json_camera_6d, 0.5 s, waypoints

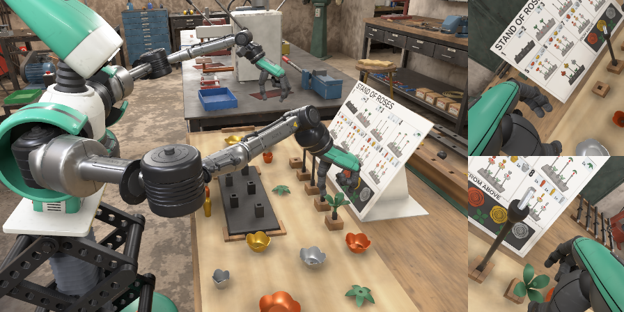R 252 81 893, 4 90 44, 99 -10 10, 36, tips 15 12 125, 15 82 125, 6 44 75, -10 40 66, -21 39 59. L 137 -204 1279, 4 90 44, -95 -9 28, 43, tips 15 -18 124, 24 -76 125, 6 -75 125, -10 -40 66, -21 -39 59. Base. Camera 598, -4 -90 -44
{"right": {"position": [0.252, 0.081, 0.893], "rotation": [-0.133, -0.429, 0.894, 0.990, -0.096, 0.102], "gripper": 0.036, "thumb": [0.015, 0.012, 0.125], "index": [0.015, 0.082, 0.125], "middle": [0.006, 0.044, 0.075], "ring": [-0.010, 0.040, 0.066], "little": [-0.021, 0.039, 0.059]}, "left": {"position": [0.137, -0.204, 1.279], "rotation": [-0.295, 0.428, -0.854, -0.955, -0.093, 0.283], "gripper": 0.043, "thumb": [0.015, -0.018, 0.124], "index": [0.024, -0.076, 0.125], "middle": [0.006, -0.075, 0.125], "ring": [-0.010, -0.040, 0.066], "little": [-0.021, -0.039, 0.059]}, "base": [0.000, 0.000, 0.000]}

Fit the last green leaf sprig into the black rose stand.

{"right": {"position": [0.254, 0.126, 0.916], "rotation": [-0.133, -0.428, 0.894, 0.990, -0.097, 0.101], "gripper": 0.036, "thumb": [0.015, 0.012, 0.124], "index": [0.015, 0.082, 0.125], "middle": [0.006, 0.044, 0.075], "ring": [-0.010, 0.041, 0.066], "little": [-0.021, 0.039, 0.059]}, "left": {"position": [0.137, -0.204, 1.279], "rotation": [-0.295, 0.428, -0.854, -0.955, -0.093, 0.283], "gripper": 0.043, "thumb": [0.015, -0.018, 0.124], "index": [0.024, -0.076, 0.125], "middle": [0.006, -0.075, 0.125], "ring": [-0.010, -0.040, 0.066], "little": [-0.021, -0.039, 0.059]}, "base": [0.000, 0.000, 0.000]}
